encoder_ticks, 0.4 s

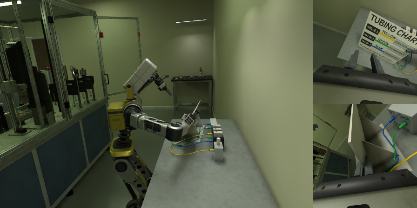R joints 80 44 -89 106 -59 28 -11, 452 15 151, 13 90 -43, 79 -36 -50, 3. L joints 131 91 -91 131 -86 87 34, 371 329 305, 64 -9 -77, -14 -99 0, 36. Torso joints 401. Base. Camera 121 -1398 704, 7 96 -27, 99 -9 -7
2956,2554,1030,3257,1377,2366,1920,3,3539,3079,1016,3541,1074,3039,2440,36,401,0,0,2048

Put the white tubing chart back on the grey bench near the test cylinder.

2948,2553,1042,3258,1350,2375,1950,41,3538,3080,1015,3542,1073,3037,2440,36,402,0,0,2048
